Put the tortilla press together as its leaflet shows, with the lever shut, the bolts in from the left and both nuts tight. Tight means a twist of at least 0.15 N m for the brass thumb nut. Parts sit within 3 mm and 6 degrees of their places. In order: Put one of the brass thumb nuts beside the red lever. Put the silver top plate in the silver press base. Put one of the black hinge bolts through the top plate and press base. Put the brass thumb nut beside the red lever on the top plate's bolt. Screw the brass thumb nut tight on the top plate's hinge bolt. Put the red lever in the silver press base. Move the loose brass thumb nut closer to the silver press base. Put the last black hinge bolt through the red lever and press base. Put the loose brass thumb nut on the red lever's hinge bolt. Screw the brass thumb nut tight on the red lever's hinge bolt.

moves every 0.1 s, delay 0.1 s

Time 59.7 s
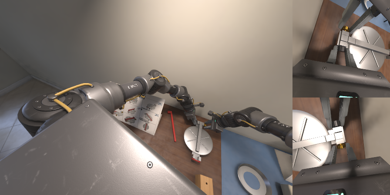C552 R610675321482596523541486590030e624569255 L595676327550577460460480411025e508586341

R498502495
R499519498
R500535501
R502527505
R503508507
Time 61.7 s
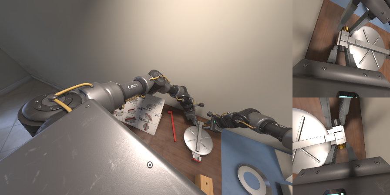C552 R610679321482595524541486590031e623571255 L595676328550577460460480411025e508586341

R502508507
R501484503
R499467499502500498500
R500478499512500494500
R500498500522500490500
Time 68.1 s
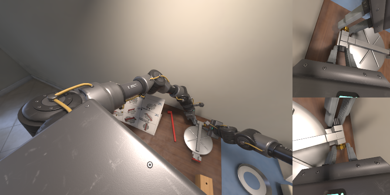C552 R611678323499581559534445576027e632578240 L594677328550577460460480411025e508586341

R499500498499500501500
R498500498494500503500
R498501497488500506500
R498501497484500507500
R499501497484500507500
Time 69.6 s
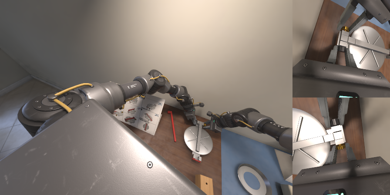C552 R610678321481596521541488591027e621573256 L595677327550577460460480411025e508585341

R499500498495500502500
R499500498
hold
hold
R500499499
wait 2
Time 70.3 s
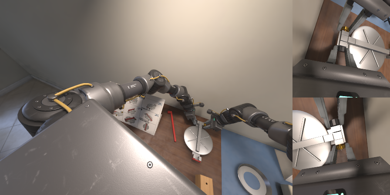C552 R610678321477597513541498591027e617573261 L595677327550577460460479411025e508585341

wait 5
R500499499500500500515
R500499499500500500503
R500499498501500499500
R499494496507500497500
R498493494511500495500
R499511497508500497500
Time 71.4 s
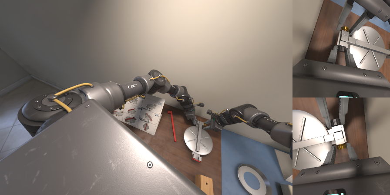C552 R610677320479596516541493591031e620572258 L595676327550577460460479411025e509585340

R500529501
R501525505
R502505507
R502480503
R500465498
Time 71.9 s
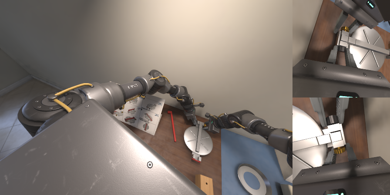C552 R611684322482596522541487590031e619578257 L595677327550577460460479411025e509585340

R498472494
R496493492
R498519497
R500535501
R501527505
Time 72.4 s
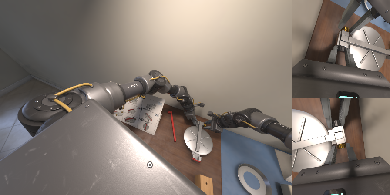C552 R610678321482595524541485590031e623572254 L595677327550577460460480411025e509586341

R502507506
R501480503
R499464498
R498472493
R497493492
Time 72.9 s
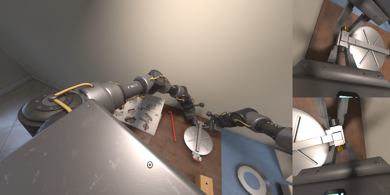C552 R610677322482596522541486590031e622572256 L595677328550577460460480411025e508585341

R498519496
R500535501
R501527504
R502507506
R501481502
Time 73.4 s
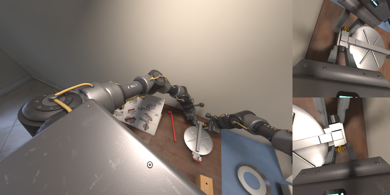C552 R611684322482596523541486590030e620578256 L595677327550577460460480411025e508586341

R499467498503499499500
R499480499513499494500
R499500500523500490500
R500505501527500488500
R501500501525501489470
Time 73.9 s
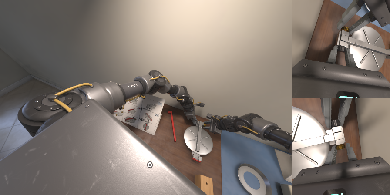C552 R611677322489591540538467586030e629574247 L595677328550577460460480411025e509586341

R500499500515501494500
hold
R499500498
R499500498499500501500
R499500498494500503500
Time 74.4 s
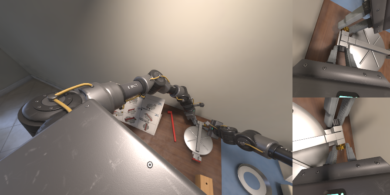C552 R611678322499580560534444576027e632579238 L595677327550577460460480411025e508585341

R498501497488499505500
R498501497484499507500
R498501497483500507500
R499501497486500506500
R499501497491500504500
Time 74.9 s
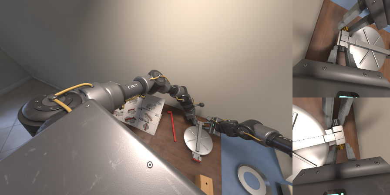C552 R611678322490590541538465586027e629574246 L595677327550577460460480411025e508586341

R499500498496500502500
R499500498
hold
hold
R499501497493500503500
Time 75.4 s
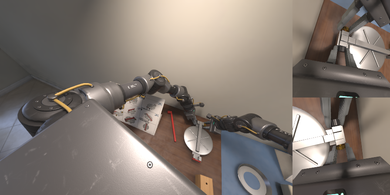C552 R610678322487593534539474588027e627573250 L595677327550577460460480411025e508585341

R499501497487500505500
R499501497487500505500
R499500497489500505500
R499500497491500504500
R499500497494500502500
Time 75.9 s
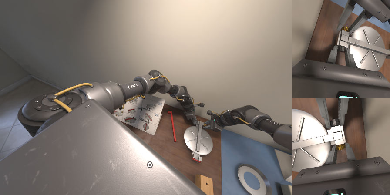C552 R610678321478596516541494591027e620573258 L595677327550577460460480411025e508585341

R499500498497500501500
hold
hold
R500499499500500500500
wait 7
R500499499500500500514
R500499499500500500503
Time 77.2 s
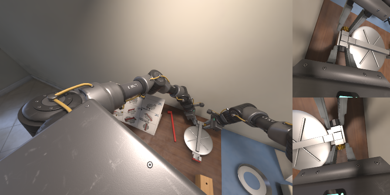C552 R610678321477597513541498591027e616574261 L595677327550577460460480411025e508585341

hold
R499496498504500498500
R498491495509500496500
R498501495509500496500
R499523499505500498500
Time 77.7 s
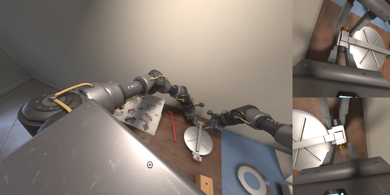C552 R610677320481596519541491591040e622572256 L595677327550577460460480411025e508585340

R501530502
R502520506
R501495505
R499469500
R498467494
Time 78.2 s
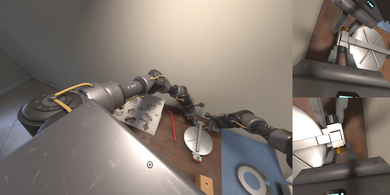C552 R611683322482596523541486590031e619577256 L595676327550577460460480411025e508585341

R497482490
R497508493
R498531499
R500533503
R502518506
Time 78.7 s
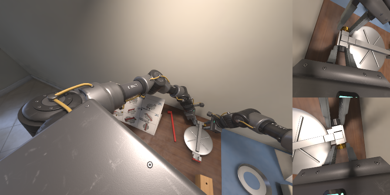C552 R610680321483596524541485590032e622575255 L595677327550577460460480411025e508586341

R502492504
R500468500501500500500
R500471498508500497500
R500494499519500492500
R500505500526500489500
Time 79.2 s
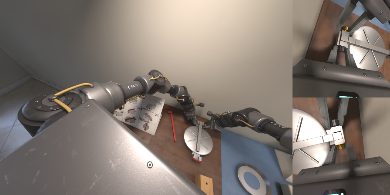C552 R611677322484595527540482590030e624572253 L595677328550577460460479411025e509585341

R500503501528500488470
R500499500520500491500
R500499499509500496500
hold
hold
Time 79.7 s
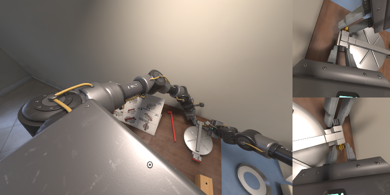C552 R611677323498580559534445576027e632579238 L595677328550577460460479411025e508586341

R498501499497500502500
R498501498491500504500
R498501497485500507500
R498501497483500508500
R498501497484500506500
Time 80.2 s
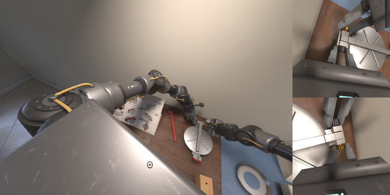C552 R611678322494586550537455582027e631577242 L595677328550577460460480411025e508586341

R498501497488500505500
R499500498493500503500
R499500498
hold
hold
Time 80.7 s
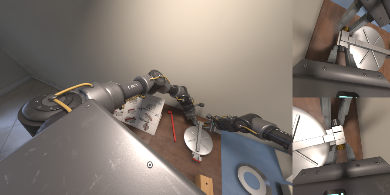C552 R610678322487593534540473588027e627574249 L595677327550577460460480411025e508586341

R499501498493500503500
R498501497487500506500
R498501497487500506500
R498500497489500505500
R499500498492500503500
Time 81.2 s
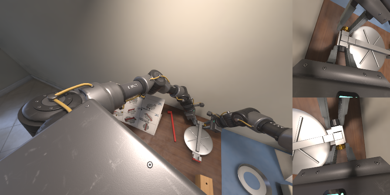C552 R610678321480596520541489591027e621574256 L595677327550577460460480411025e508585341

R499500498495500502500
hold
hold
R500499499500500500500
hold
hold
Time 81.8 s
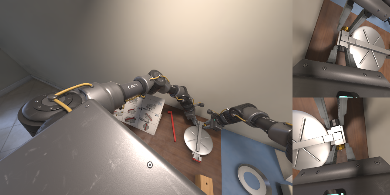C552 R610678321477597513541497591026e617574260 L595677327550577460460479411025e508586341

hold
R500499499500500500515
R500499499500500500510
hold
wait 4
L499499499500500500514
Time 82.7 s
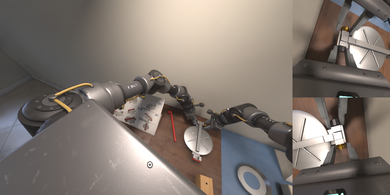C552 R610678321477597513541498591036e617574260 L595677327550577460460480411025e508586341

L499499500
hold
L499498501
R501497500 L497496503
R502492499 L494492505
R503482498 L489484506499497502500
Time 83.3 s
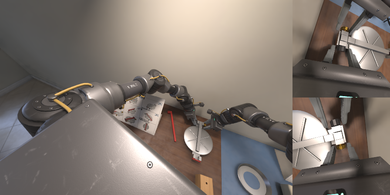C552 R610677321477597513541497591036e617574261 L594676328550577460460480411039e508585342

R503474496500502501506 L485478504498493506500
R496469492500508504500 L482480496496485512500
R486468489500515508500 L482486486494477518500
R477472487499522511500 L480492482493471522500
R471478488499525513500 L476497483493468523500
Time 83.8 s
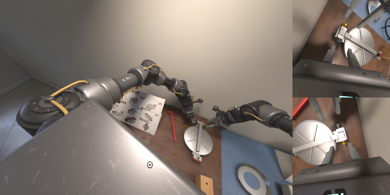C552 R609664318474595516552500585042e627565253 L587667327545583466485469406039e501577350

R475485492499521511500 L470500488494466523500
R483491495499514508500 L466502491496464522500
R490496498 L465502492498463520500
R497499500500502501500 L465503493499463519500e501501499
R500500500 L467506497500462518500e504502497
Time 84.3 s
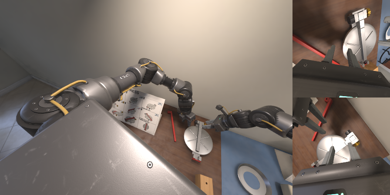C552 R598656314465590525575511565042e634566242 L570666320526595481557469424039e499576352

L471511501502461517500
L475517506504463515500
L478520511505465513500
L483520510504473510500
L489517507503482506500
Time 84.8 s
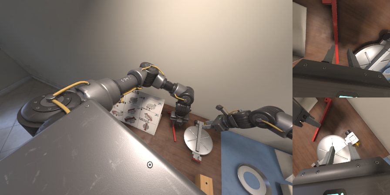C552 R598656314465590525576511564042e634567242 L555673323506600497598494480039e500581349

L495511503502492503500
L499507501
hold
L500501500500500500500
hold
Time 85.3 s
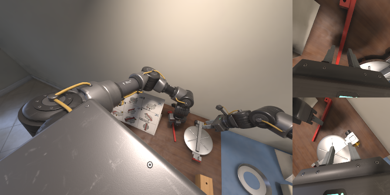C552 R598656314465590525576511564042e634567242 L552679324500600500600500497039e502584346

hold
L500506500
L500513499
L500517499
L500517500
L500510500
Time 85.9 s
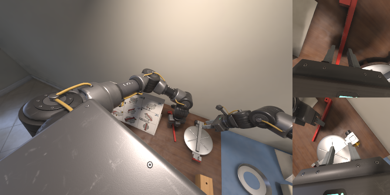C552 R598656314465590525576511564042e634567242 L552683324500600500600500497039e502587345

L500503500
hold
L500500500500500500461
hold
hold
hold
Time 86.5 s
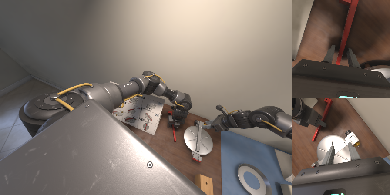C552 R598656314465590525576511564042e634567242 L553686324500600500600500497032e502589344

hold
hold
hold
hold
R495496498500505503496 L499493500
R489492496500512507500 L500485499500500499500
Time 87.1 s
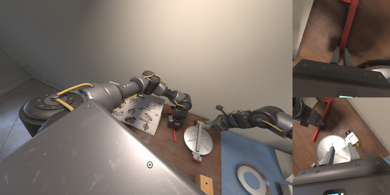C552 R598656314465590525576512564042e634567242 L552686324500600500600500497013e502589344

R482487492499522512500 L502473495499503496500
R476482490499529517500 L504463488497506491500
R473479488499532520500 L506457480494509484500
R471477488498533523500 L509454474492512477500e462488525
R470477488497532525500 L509453470492514474500e457493523
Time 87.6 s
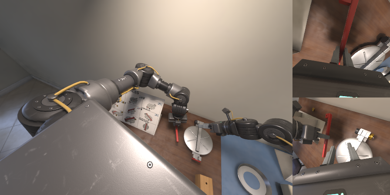C552 R586647309457579543590537522038e639573228 L554668318518598493597481487013e494582352

R470478489496530527500 L509453470493514473500e457499518
R473480490496527527500 L510456472495513474500
R477484492496522524500 L509462475496511477500
R483491496498515517500 L507476482497507484500
R488498501499508509500 L506489491498503491500
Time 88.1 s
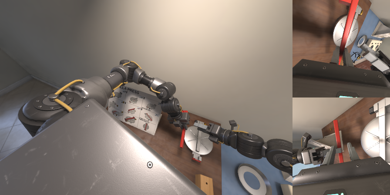C552 R572637304450562561564574477038e641584211 L560646304555580476574440470013e475582360

R493502503 L504498496499501496500
R496502503500500501500
L501501500
hold
hold
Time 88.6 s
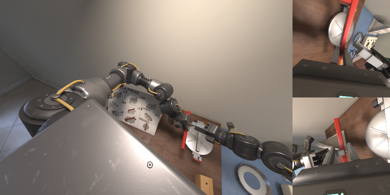C552 R569637305450560563559577474038e640587210 L561645302559577474570436470013e472585359

R500500500
R499501502
R493507507e497502510
R488512513500499499500e493506517
R487514515
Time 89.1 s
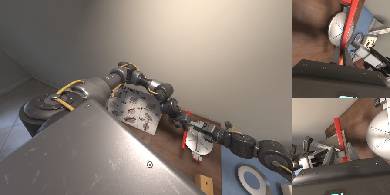C552 R567639307450560562559577475038e639588213 L561645302559577475570436470013e472585360

R488513513
R493508508
hold
L500499499
R500500499500500500462
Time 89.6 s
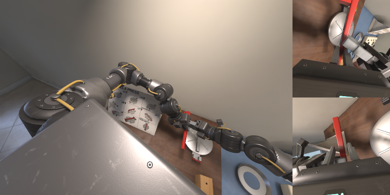C552 R564644312450560562560576475038e636592219 L561645302559577474570436470013e472585359

hold
hold
hold
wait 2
L500500500500500500514
L499500500
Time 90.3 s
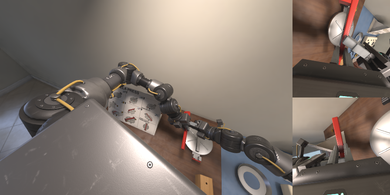C552 R564644312450560562560576475018e636592219 L561645302559577475570436470013e472585359

hold
L499499500
L497496501
L494492502
L488485505
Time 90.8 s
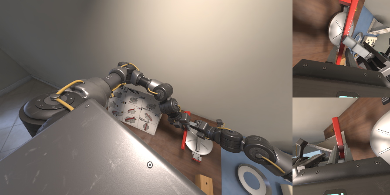C552 R564644312450560562560576475018e636592219 L560644302559577475570436470027e471584360

R500499499499501501500 L483476509501501500517
R503499496494504504500 L483467513503503500500
R506499492488508507500 L486460517507506501500
R510497486480514510500 L492455521511511503500e505445510
R514496482474518513500 L496453524515515504500e509439507
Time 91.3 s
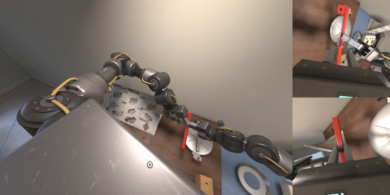C552 R565644310450563560554576464018e637591218 L553630308558578476569438463042e466571365

R516496480472521514500 L492457528517517504500e502444504
R516497480471522513500 L483467532517518505500
R514496480471524511500 L472480539517520506500
R513497481471525509500 L465492545516520506500
R510500484471526508500 L464498550515520506500
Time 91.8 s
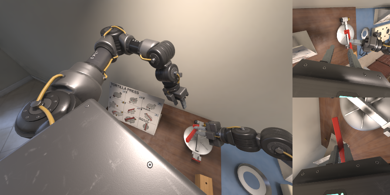C552 R573643300454578542512553416018e639581220 L545611325545588485555459427044e462546368

R508502488472527507500 L465500551514520507500
R505505490473528505500e496489521 L467501551513520508500e474488500
R504507491473529503500e493491524 L467502551512521508500e477483497
R503508492474529502500e491494525 L467506548511521508500e482483497
R502508493474530500500e490494525 L468512544510520508500e488495498
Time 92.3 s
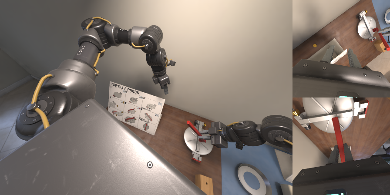C552 R577644293461590520460504408018e638575229 L526610352529595494526486404044e447538367

R502507493475530498500e491483527 L474527534509520509500
R503508494476531497500e491478527 L480542525509521509500
R506510495477531495500e488478529 L485552518508521509500
R508513496477531493500e485481529 L487556513507520509500
R509513497479531492500e483484530 L487557511506520509500
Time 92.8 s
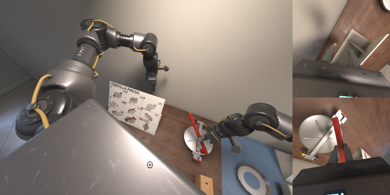C552 R579649289470595497417472452018e633567243 L513627369513599501488503401044e446543368

R508513498480531490500e481488528 L486557510505520510500
R509513498480532488500e478491529 L485557510505520510500
R509513498481531486500e476495527 L485556511504520510500
R508513499484527487500e477499524 L485555510503519509500
R506512499488521489500e480502520 L486551509502517509500
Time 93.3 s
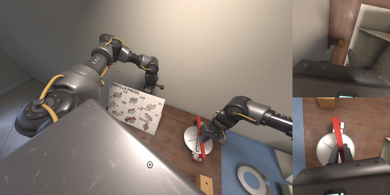C552 R584657288480595474403485518018e622562259 L505658375495600508451505413044e457557368

R504510499493513492500 L489540506501513507500
R502509499497506496500 L493529504501508504500
R501507499 L497516501
R500504499 L499508499
R499502499
